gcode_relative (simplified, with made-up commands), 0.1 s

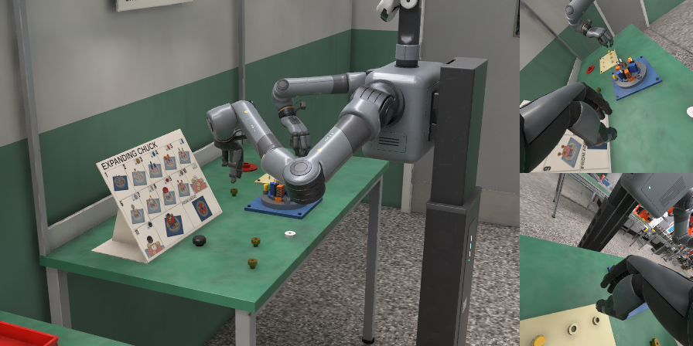R 496 -274 113, -4 3 -100, -81 58 5, 23, tips 17 27 123, 25 67 125, 6 67 124, -13 40 66. L 482 223 173, 0 0 -100, -34 94 0, 26, tips 16 -25 124, 25 -68 125, 6 -68 125, -13 -40 67. Base. Camera -498 1934 813, 44 -84 -31, -89 -46 0

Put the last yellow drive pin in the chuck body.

T1 G91 G1 X10.4 Y-22.9 Z-2.9 A-0.6 B-0.4 C-2.5 S23.5
T2 G91 G1 X0.0 Y0.0 Z0.0 A0.0 B0.0 C0.0 S26.0
